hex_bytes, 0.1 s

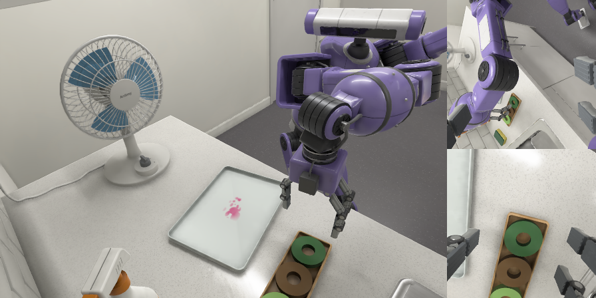R 150 503 434, 0 100 1, 84 1 -54, 106. L 607 190 613, -64 75 18, 77 63 10, 128. Camera 618, -6 58 81, 100 10 0

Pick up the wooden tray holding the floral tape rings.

7DA82A85C7F27FB8202C28058047FD800800800000
